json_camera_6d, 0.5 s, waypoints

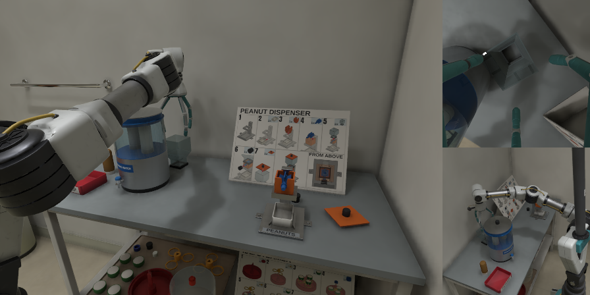R -178 -76 1113, 3 94 34, 100 -2 -3, 119, tips 0 -67 200, 57 33 200, -57 33 200. Base. Camera 480, -3 -94 -35
{"arm": {"position": [-0.178, -0.076, 1.113], "rotation": [0.023, -0.341, 0.940, 0.999, -0.021, -0.033], "gripper": 0.119, "thumb": [0.000, -0.067, 0.200], "index": [0.057, 0.033, 0.200], "middle": [-0.057, 0.033, 0.200]}, "base": [0.000, 0.000, 0.000]}

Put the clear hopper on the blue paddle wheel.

{"arm": {"position": [-0.193, -0.076, 1.123], "rotation": [0.016, -0.344, 0.939, 0.999, -0.030, -0.028], "gripper": 0.120, "thumb": [0.000, -0.067, 0.200], "index": [0.057, 0.033, 0.200], "middle": [-0.057, 0.033, 0.200]}, "base": [0.000, 0.000, 0.000]}
